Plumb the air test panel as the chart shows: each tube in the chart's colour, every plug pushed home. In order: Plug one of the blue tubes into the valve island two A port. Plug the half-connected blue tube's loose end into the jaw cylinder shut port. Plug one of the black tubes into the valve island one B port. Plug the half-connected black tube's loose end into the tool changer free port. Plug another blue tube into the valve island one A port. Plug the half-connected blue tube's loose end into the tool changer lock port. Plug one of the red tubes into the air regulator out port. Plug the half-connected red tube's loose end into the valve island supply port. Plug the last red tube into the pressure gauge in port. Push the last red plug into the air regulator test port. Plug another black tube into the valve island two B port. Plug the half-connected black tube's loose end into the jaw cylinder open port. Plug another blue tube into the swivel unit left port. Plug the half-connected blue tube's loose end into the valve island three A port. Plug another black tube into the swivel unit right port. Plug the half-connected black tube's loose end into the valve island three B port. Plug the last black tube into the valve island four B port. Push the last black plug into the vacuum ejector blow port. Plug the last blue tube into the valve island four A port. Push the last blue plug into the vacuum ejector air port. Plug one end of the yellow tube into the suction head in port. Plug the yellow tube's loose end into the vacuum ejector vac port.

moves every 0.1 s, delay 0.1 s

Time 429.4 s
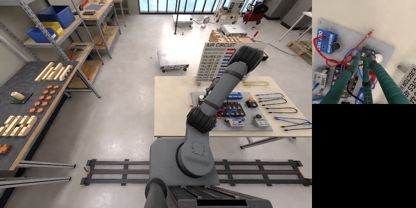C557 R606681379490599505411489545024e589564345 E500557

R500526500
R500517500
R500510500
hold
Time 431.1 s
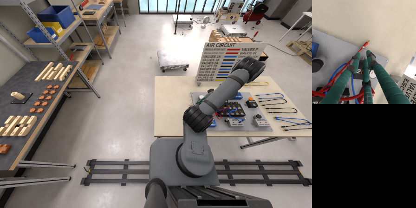C557 R595696378473591531412463529024e597574342 E500557

R482503500515494508500
R483504500514495508500
R484504499513495508500
R488507500511496506500
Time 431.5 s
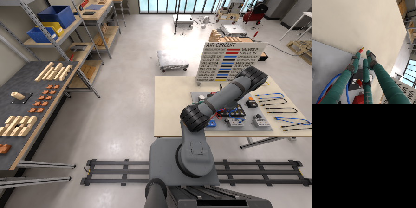C557 R587698378458577548416447511024e605584335 E500557

R494509501508498504500
R498511502504499502500
R501512502
R501510501
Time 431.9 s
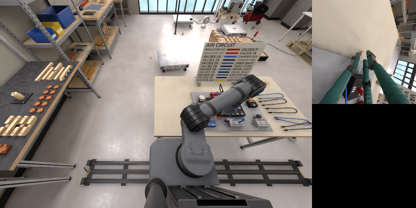C557 R586702378454572553418443505024e608590333 E500557

R502507501
R502503500500500500500
hold
R500500500
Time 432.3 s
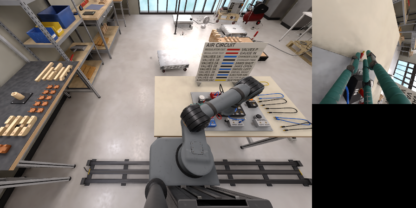C557 R586704379454571553418443505024e609594334 E500557

hold
hold
R500502500
R501504501
R502506502
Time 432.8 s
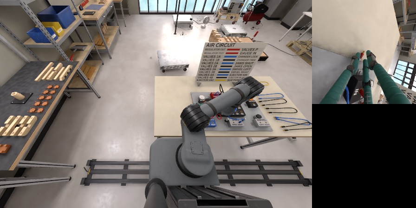C557 R586704379454572553418443505024e609594334 E500557

R502507501500499500500
R502506501
R501504501500500500500
hold
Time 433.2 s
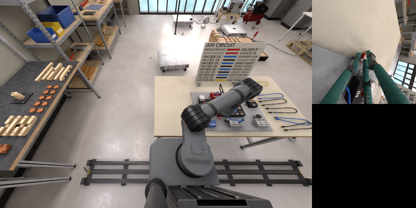C557 R587707379453571552418443504024e610597335 E500557

R501503503
R501503503500500500476
hold
hold
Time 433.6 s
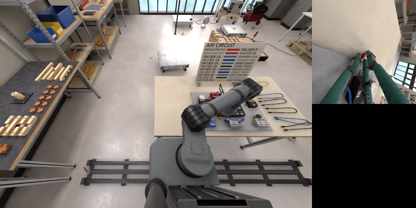C557 R587707379453571552418443505022e611597335 E500557

hold
hold
hold
hold
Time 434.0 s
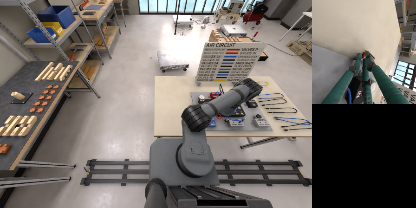C557 R587707379453571552418442505016e611597335 E500557

hold
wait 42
R500500501
R499497501
R498491499
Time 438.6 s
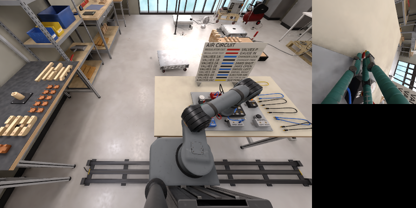C557 R587707379453571552418443505015e610596335 E500557

R497483498
R497479498
R497477498500500500500
R498480499
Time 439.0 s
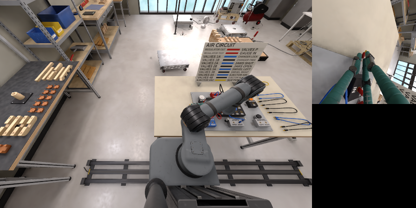C557 R586701379454572552418443505015e608590334 E500557

R499486500
R499492500
hold
hold
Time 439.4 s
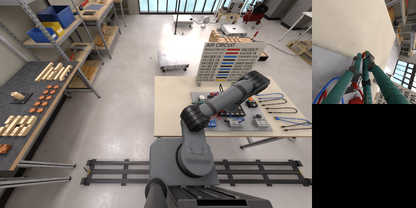C557 R586694378454572552418443505015e606584333 E500557

hold
hold
hold
hold
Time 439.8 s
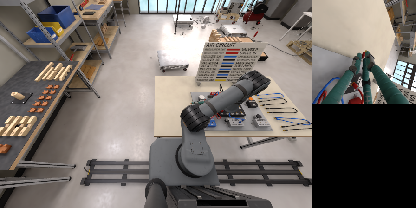C557 R585694378454572552418443505015e606584333 E500557

R500495500
R500489500
R500480500
R500472500
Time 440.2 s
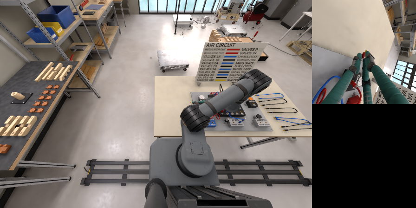C557 R585691378454572552418443505015e606582332 E500557

R500464500
R500458500
R500456501
R499457500
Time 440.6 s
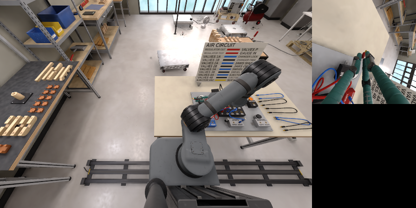C557 R586672378455572552417444506015e597565328 E500557

R500462499500499499500
R501468498499498497500
R503477495497498493500
R505485493496497489500
